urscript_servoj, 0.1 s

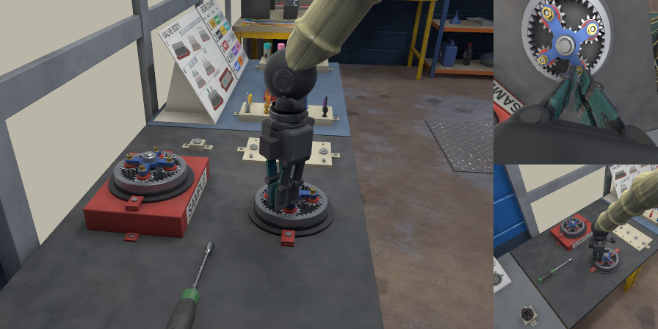R joints 151 -1 2 119 2 -32 123, 642 -195 71, 0 2 -100, -84 54 1, 9. Torso joints 560. Base. Camera 456 475 509, 32 -82 -47, -93 -36 0
servoj([2.6419, -0.0121, 0.0368, 2.0714, 0.0265, -0.5667, 2.1531])
rq_move(234)
set_torso([0.560])
set_base([0.000, 0.000, 0.0000])

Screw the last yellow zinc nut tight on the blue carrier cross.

servoj([2.6378, -0.1189, -0.0456, 2.0599, 0.2333, -0.5828, 2.4788])
rq_move(255)
set_base([0.000, 0.000, -0.0003])
